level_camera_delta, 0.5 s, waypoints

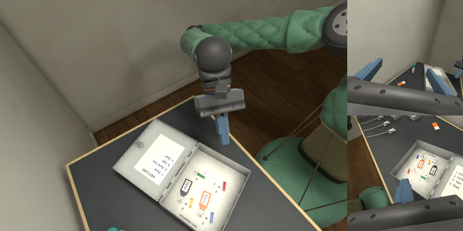R 101 454 237, 14 72 -68, -98 0 -21, 0. L 176 259 -218, -93 7 37, 37 13 92, 110. Camera 576, -5 82 57, 100 6 0

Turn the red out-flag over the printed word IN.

R505502493502498500500 L502499500500500500500
